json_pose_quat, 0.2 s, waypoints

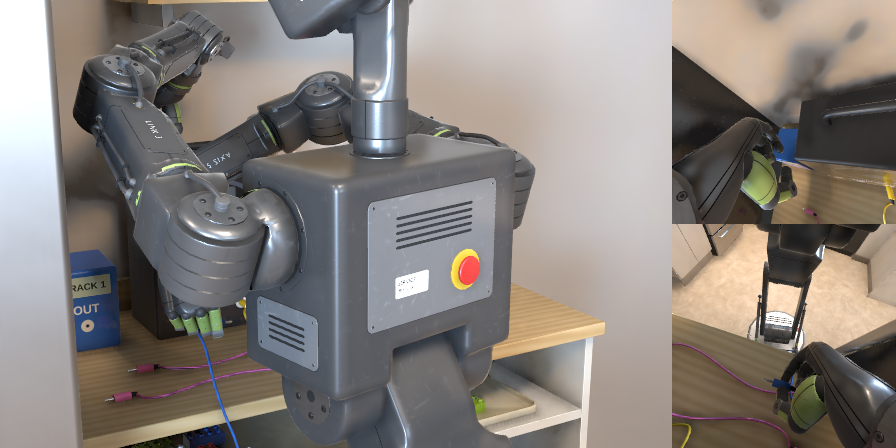R 402 -18 89, 24 -41 -88, -88 28 -38, 1, tips 18 34 107, 19 54 109, 7 45 63, -10 43 56, -23 42 51. L 604 -54 317, 0 -4 -100, -93 -38 1, 11, tips 17 -28 106, 18 -66 108, 6 -44 75, -10 -40 66, -21 -39 60. Base. Camera -813 782 627, 73 -63 -25, -65 -76 0
{"right": {"position": [0.402, -0.018, 0.089], "rotation": [0.016, 0.546, -0.801, 0.246], "gripper": 0.001, "thumb": [0.018, 0.034, 0.107], "index": [0.019, 0.054, 0.109], "middle": [0.007, 0.045, 0.063], "ring": [-0.010, 0.043, 0.056], "little": [-0.023, 0.042, 0.051]}, "left": {"position": [0.604, -0.054, 0.317], "rotation": [0.015, 0.830, -0.557, 0.012], "gripper": 0.011, "thumb": [0.017, -0.028, 0.106], "index": [0.018, -0.066, 0.108], "middle": [0.006, -0.044, 0.075], "ring": [-0.010, -0.040, 0.066], "little": [-0.021, -0.039, 0.060]}, "base": [0.000, 0.000, 0.000]}

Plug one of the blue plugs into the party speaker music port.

{"right": {"position": [0.403, -0.016, 0.088], "rotation": [0.017, 0.546, -0.801, 0.247], "gripper": 0.000, "thumb": [0.018, 0.048, 0.099], "index": [0.022, 0.039, 0.099], "middle": [0.007, 0.045, 0.062], "little": [-0.022, 0.043, 0.050]}, "left": {"position": [0.605, -0.052, 0.317], "rotation": [0.016, 0.830, -0.557, 0.012], "thumb": [0.017, -0.027, 0.107], "index": [0.017, -0.066, 0.108]}}
